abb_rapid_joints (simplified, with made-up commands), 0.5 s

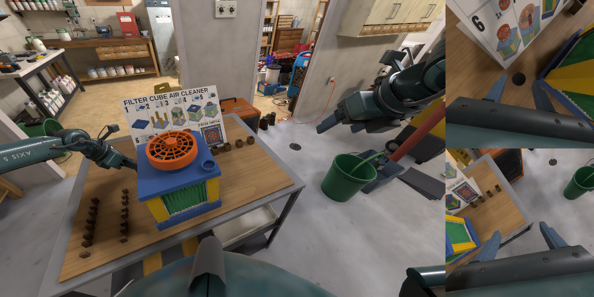R joints 113 80 -89 130 -97 85 51, 421 -316 330, 54 0 -84, -2 -100 -1, 80. L joints 87 61 -105 86 -78 44 -22, 558 315 99, 36 -34 -87, -65 -76 3, 52. Torso joints 414. Base. Head -4 41. Camera 113 -6 550, 75 -5 -66, -7 -100 0
T_ROB_R: MoveAbsJ [113.0,80.0,-88.8,129.8,-97.0,84.8,51.2], v10, fine, tool0;
T_ROB_R: g_MoveTo 79.7;
T_ROB_L: MoveAbsJ [86.7,60.8,-105.3,86.0,-77.7,44.1,-21.9], v10, fine, tool0;
T_ROB_L: g_MoveTo 52.3;
Set_torso [413.9];
Set_base [0.0,0.0,0.0];
Set_head [-3.8,41.3];

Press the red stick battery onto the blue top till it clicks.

T_ROB_L: MoveAbsJ [82.1,57.1,-105.8,82.2,-79.1,38.8,-21.8], v100, fine, tool0;
Set_base [0.1,-0.1,0.0];
